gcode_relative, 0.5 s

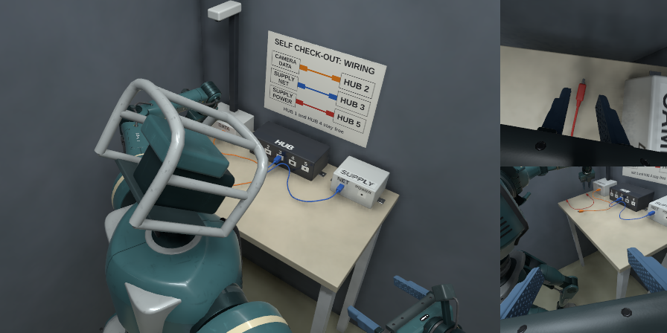R 338 -226 1126, -3 92 -38, 100 6 5, 110. L 359 719 931, -13 41 -90, 95 32 1, 34. Base. Camera -104 -486 1808, 39 67 -64, 87 -49 3

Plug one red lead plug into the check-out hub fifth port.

T2 G91 G1 X-1.4 Y2.1 Z-18.4 A0.0 B0.0 C0.0 S26.0
